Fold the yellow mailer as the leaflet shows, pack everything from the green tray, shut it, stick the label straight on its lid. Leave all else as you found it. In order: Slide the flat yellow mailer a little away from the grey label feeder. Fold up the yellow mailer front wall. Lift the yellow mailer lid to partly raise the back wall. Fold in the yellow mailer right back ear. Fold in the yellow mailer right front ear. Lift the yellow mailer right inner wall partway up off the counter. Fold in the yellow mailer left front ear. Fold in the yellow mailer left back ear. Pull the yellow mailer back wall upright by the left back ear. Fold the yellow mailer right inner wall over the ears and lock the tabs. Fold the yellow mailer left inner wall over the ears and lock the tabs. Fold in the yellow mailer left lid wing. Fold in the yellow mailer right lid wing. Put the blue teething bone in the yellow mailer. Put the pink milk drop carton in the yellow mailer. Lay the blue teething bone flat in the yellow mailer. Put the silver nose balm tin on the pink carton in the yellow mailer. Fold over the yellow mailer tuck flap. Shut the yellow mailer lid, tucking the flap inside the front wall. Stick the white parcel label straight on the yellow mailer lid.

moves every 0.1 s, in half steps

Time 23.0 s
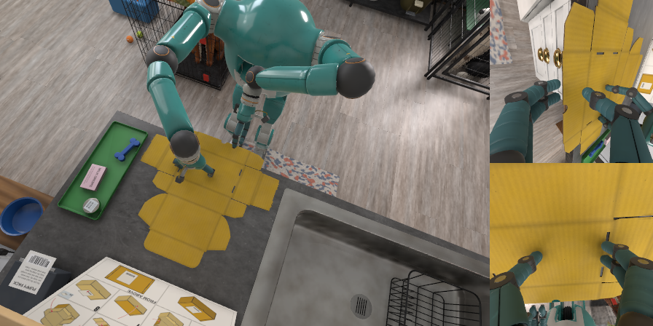C566 R474703331502599511407498536089t500447645i512553647m488553646e450647395 L510701357477579443471438427032t500525645i512476646m488476647e578614358

R498536500 L488542489500498500500
R498542500 L487526472e489516493
R498544500t500499501 L487506464
L488490466
L488478472
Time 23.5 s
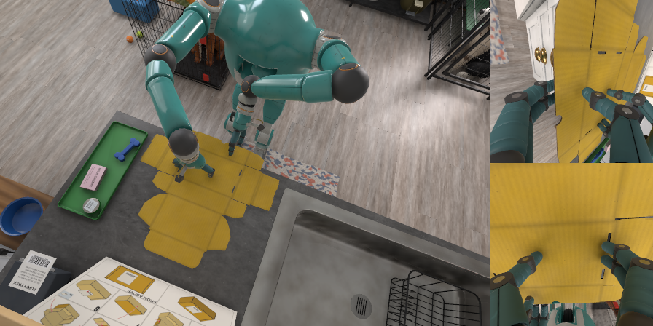C566 R474703331503600508407500536089t500447645i512553646m488553646e449648396 L507703351478579442472438427032t500525645i512476646m488476647e576618356

Rm500500501 L489468477502500499500
L490460475505500497500
Rt500498502 L489456470509500496500
L487456464511500497500m500504499e522480510
Rt500497502 L484460457509500498500i500507499m500507499
